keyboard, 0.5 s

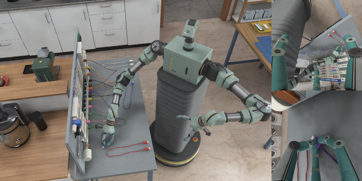R -283 1477 810, -29 71 -64, 29 71 65, 9, tips 0 -8 143, 14 3 145, -14 3 145. L 277 1206 771, -41 85 34, -22 27 -94, 142, tips 0 82 147, 71 -41 147, -71 -41 147. Base. Camera 1491, -3 74 67, 100 4 0

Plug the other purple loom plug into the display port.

R> z8 thumb 0 5 -3 index -9 -5 -10 middle 9 -5 -10
